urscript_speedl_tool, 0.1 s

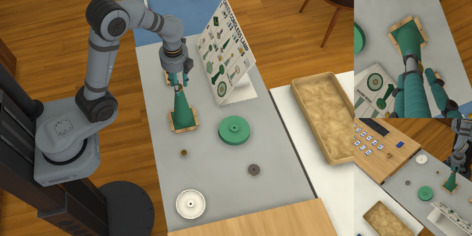R -89 990 759, 0 100 0, -91 0 -42, 43. Camera 1244, -8 85 52, 100 10 0

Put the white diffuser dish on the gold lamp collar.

speedl(in_tool([0.000, 0.000, -0.120, 0.00, 0.00, 0.00]), a=5)
rq_move(169)
